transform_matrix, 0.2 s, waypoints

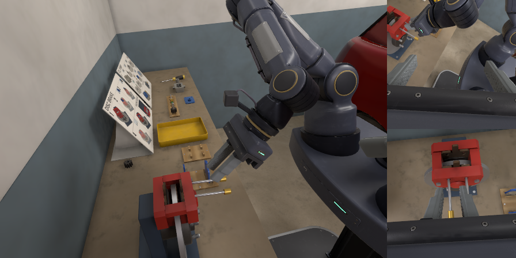R 474 -7 1061, 67 -2 -74, -3 -100 0, 25. L 299 165 1259, 10 -77 -63, -92 -31 24, 110. Base. Camera 566 319 1400, -13 -82 -56, -98 20 -7
right matrix: 0.740 -0.033 0.671 0.474 -0.024 -0.999 -0.022 -0.007 0.672 0.000 -0.741 1.061; gripper: 0.025
left matrix: 0.384 -0.918 0.098 0.299 -0.551 -0.313 -0.773 0.165 0.741 0.243 -0.626 1.259; gripper: 0.110
base: 0.000 0.000 0.000

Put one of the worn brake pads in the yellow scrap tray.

right matrix: 0.713 -0.033 0.701 0.514 -0.023 -0.999 -0.023 -0.016 0.701 0.001 -0.713 1.066
left matrix: 0.384 -0.918 0.098 0.299 -0.552 -0.313 -0.773 0.165 0.740 0.242 -0.627 1.259
